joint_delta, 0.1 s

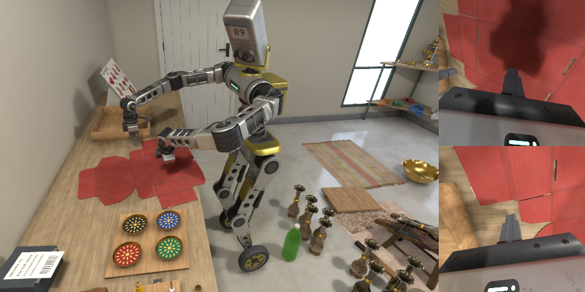R joints 80 18 -92 51 -94 80 -151, 581 -158 37, 0 0 -100, -7 100 0, 0. L joints 86 37 -107 95 -78 46 -126, 461 68 43, 4 -47 -88, -6 88 -47, 0. Torso joints 445. Base. Camera 556 1011 706, -30 -80 -53, -94 33 3

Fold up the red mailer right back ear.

R489494497490497489497501 L478493496486489485493500 B500500500
